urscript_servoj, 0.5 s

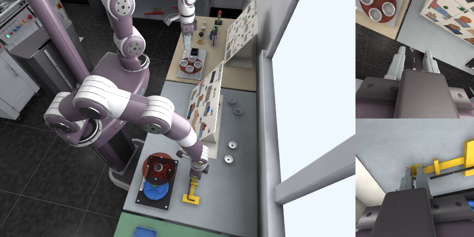R joints -14 55 42 61 0 22 10, 469 -87 827, 1 0 -100, 6 -100 0, 11. L joints 52 -1 18 125 0 38 -26, 229 402 1131, 0 -1 -100, 45 -89 1, 38. Torso joints 825. Base. Camera 520 -375 1737, -23 50 -84, 93 38 -3
servoj([-0.2417, 0.9532, 0.7263, 1.0729, 0.0018, 0.3803, 0.1823]) # right
rq_move(226) # right
servoj([0.9058, -0.0157, 0.3181, 2.1818, 0.0077, 0.6594, -0.4468]) # left
rq_move(152) # left
set_torso([0.825])
set_base([0.000, 0.000, 0.0000])

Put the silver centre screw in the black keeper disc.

servoj([-0.2410, 0.8890, 0.7350, 1.1177, 0.0015, 0.3905, 0.1818]) # right
rq_move(255) # right
servoj([0.9081, -0.0178, 0.3184, 2.1841, 0.0084, 0.6583, -0.4497]) # left
set_base([0.000, 0.000, 0.0002])
